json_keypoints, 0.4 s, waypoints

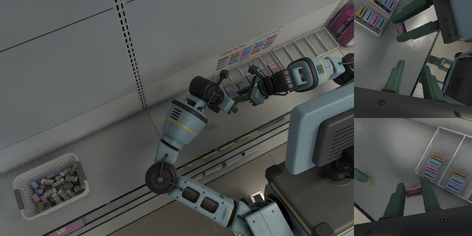R 487 45 1068, 32 46 -83, 66 -73 -15, 28. L 448 113 1113, -23 -53 -82, -88 -24 41, 31. Base. Camera 177 485 2136, 30 -16 -94, -44 -90 1
{"right": {"points": [448.3, -10.7, 1167.2, 471.2, 62.3, 1071.7, 502.9, 27.4, 1064.5]}, "left": {"points": [476.1, 176.6, 1211.0, 425.7, 107.1, 1123.4, 470.4, 119.4, 1102.7]}, "base": [0.0, 0.0, 0.000]}

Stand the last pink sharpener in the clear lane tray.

{"right": {"points": [521.6, -9.7, 1175.0, 544.2, 27.8, 1061.3, 554.0, -13.8, 1057.6]}, "left": {"points": [442.4, 143.8, 1230.7, 409.9, 113.5, 1116.4, 456.7, 94.2, 1119.4]}, "base": [0.0, 0.2, 0.000]}
